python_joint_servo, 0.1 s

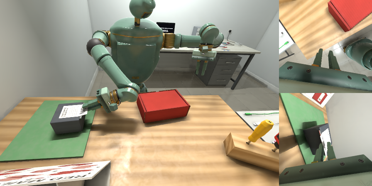R joints 115 1 -134 59 128 -143 100, 650 -256 97, 11 -94 -31, 4 -31 95, 12. L joints 122 75 -84 123 137 -121 44, 465 348 180, 22 1 -98, -69 -70 -17, 20. Torso joints 188. Base. Camera 1088 -78 498, -80 10 -59, 9 99 5
right.servo_j([2.006, 0.011, -2.341, 1.032, 2.239, -2.497, 1.746])
right.gripper.move(0.012)
left.servo_j([2.121, 1.317, -1.458, 2.139, 2.390, -2.118, 0.762])
left.gripper.move(0.020)
torso.move(0.188)
base.move(0.000, 0.000, 0.000)

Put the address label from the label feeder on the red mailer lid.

right.servo_j([2.006, 0.009, -2.343, 1.034, 2.241, -2.496, 1.751])
